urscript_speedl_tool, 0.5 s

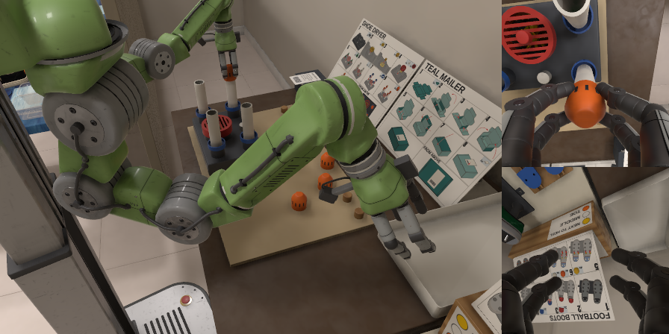R 224 472 391, 56 82 -11, 18 0 98, 60, tips 18 -38 147, 18 38 147, -18 38 147, -18 -38 147. L -111 596 1221, 2 100 1, -16 -1 99, 22, tips 19 19 145, 18 -19 145, -18 -19 145, -18 20 145. Base. Camera 839, -4 65 76, 100 6 0

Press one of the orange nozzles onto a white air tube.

speedl(in_tool([0.000, -0.003, 0.001, 0.00, 0.00, 0.00]), a=5) # right
rq_move(133) # right
set_thumb([0.000, 0.000, 0.000]) # right
set_index([0.000, 0.000, 0.000]) # right
set_middle([0.000, 0.000, 0.000]) # right
set_ring([0.000, 0.000, 0.000]) # right
speedl(in_tool([0.002, -0.003, 0.026, 0.00, 0.00, 0.00]), a=5) # left
rq_move(241) # left
set_thumb([0.000, 0.000, 0.000]) # left
set_index([0.002, 0.000, 0.000]) # left
set_middle([0.002, -0.002, 0.000]) # left
set_ring([0.002, -0.001, 0.000]) # left
set_base([0.000, 0.000, 0.000])
